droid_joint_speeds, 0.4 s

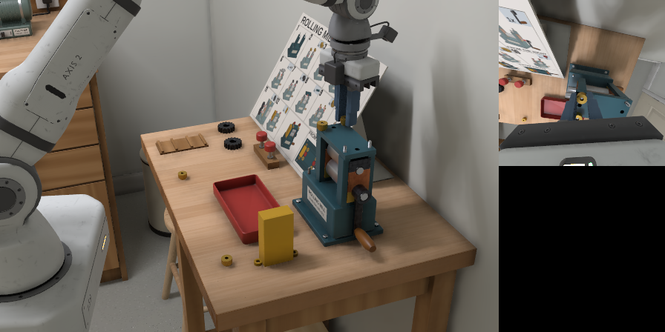R joints -23 36 79 0 65 -8, 625 245 1057, 0 0 -100, 52 -86 0, 18. Torso joints 528. Base. Camera 396 -794 1551, 4 87 -49, 100 -6 -3

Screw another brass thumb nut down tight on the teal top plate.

[0.00, -0.01, 0.02, 0.00, -0.02, 2.24, 1.00, 0.000, 0.000, 0.000, 0.000]
